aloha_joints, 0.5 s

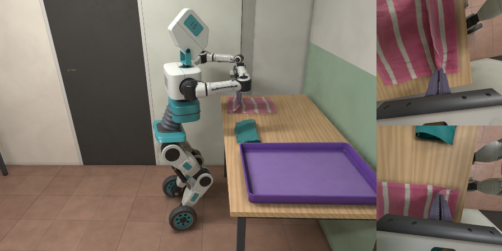R joints 93 9 -86 85 -87 95 6, 445 19 75, -1 0 -100, -94 33 0, 2. L joints 100 43 -98 83 -82 90 -70, 530 264 76, -1 0 -100, -94 33 1, 4. Torso joints 269. Base. Camera -258 -1774 813, 16 89 -43, 98 -20 -5
[1.745, 0.752, -1.707, 1.446, -1.438, 1.575, -1.223, 0.03, 1.618, 0.149, -1.501, 1.489, -1.525, 1.654, 0.108, 0.02, 0.269, 0.000, 0.000, 0.000]

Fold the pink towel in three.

[1.646, 0.613, -1.720, 1.225, -1.478, 1.491, -1.303, 0.00, 1.549, 0.151, -1.554, 1.354, -1.596, 1.580, -0.032, 0.00, 0.269, 0.000, 0.000, 0.000]
